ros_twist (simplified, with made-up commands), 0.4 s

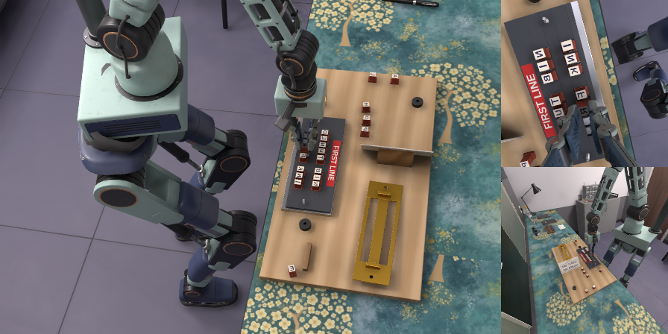R 348 -128 78, 1 0 -100, -97 25 -1, 13. Camera 319 -952 1270, -6 54 -84, 99 -5 -11

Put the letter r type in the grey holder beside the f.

twist: {linear: {x: -0.001, y: -0.002, z: -0.011}, angular: {x: 0.00, y: 0.00, z: 0.00}}
gripper: {position: 0.009}
